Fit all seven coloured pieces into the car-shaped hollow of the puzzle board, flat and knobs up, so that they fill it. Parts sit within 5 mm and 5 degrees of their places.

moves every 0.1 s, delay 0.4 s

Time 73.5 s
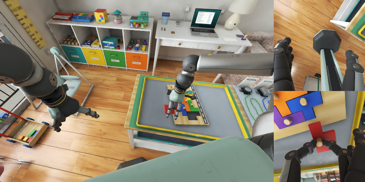C553 R559653338499600495480494402006t500487644i523584642m500511645r477579645e617552308 L435611296500600499597500525126t500576645i523426647m500426647r477426647e373515264

R540501492500498499500
R528503494
R515508497
R506511499
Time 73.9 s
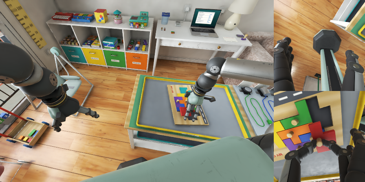C552 R580653335498600494483494402006t500487644i523578645m500511645r477578645e628553294 L435611296500600499597500525126t500576645i523426647m500426647r477426647e373515264

R501511499
R500507499
R499503499
R499500499501500500500
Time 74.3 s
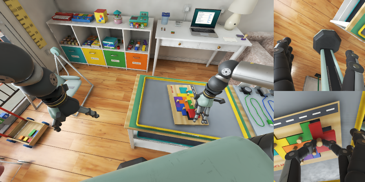C552 R590656333499600494484494401006t500487644i523578645m500511645r477578645e632554285 L435611296500600499597501525126t500576645i523426647m500426647r477426647e373515264

hold
hold
R499499499
hold
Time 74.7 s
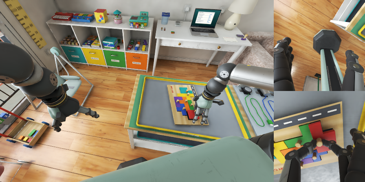C552 R591659333499600494484494401006t500487644i523578645m500511645r477578645e632554285 L435611296500600499597501525126t500576645i523426647m500426647r477426647e373515264

hold
R499500499
R498502499499501500500
R499503499
R499503499
R500503499
R500504498
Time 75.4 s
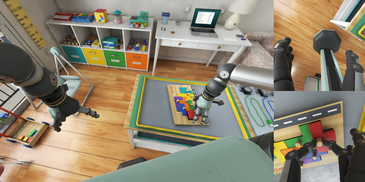C552 R591660333499600495484494401006t500487644i523578645m500511645r477578645e632554286 L435611296500600499597501525126t500576645i523426647m500426647r477426647e373515264

R500504498
R499504499
R499504499
R500503499
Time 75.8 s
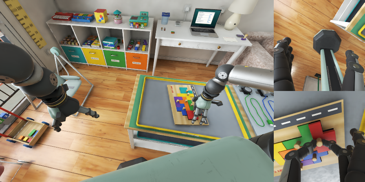C552 R591662333499600494483494402006t500487644i523578645m500511645r477578645e632555287 L435611296500600499597501525126t500576645i523426647m500426647r477426647e373515264

hold
R499499499
hold
hold
